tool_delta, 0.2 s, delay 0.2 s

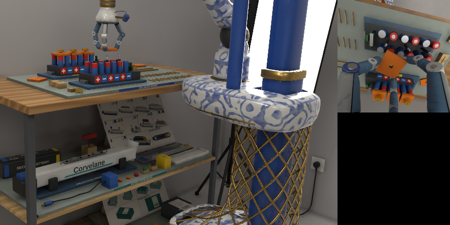R -232 175 1697, 0 100 1, -88 1 -47, 64, tips 0 -40 146, 35 20 146, -35 20 146. Base. Camera 1186, 1 24 97, 100 -5 0

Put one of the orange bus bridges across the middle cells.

R547524503500501463485t500502499i494497500m505498499 B500500500
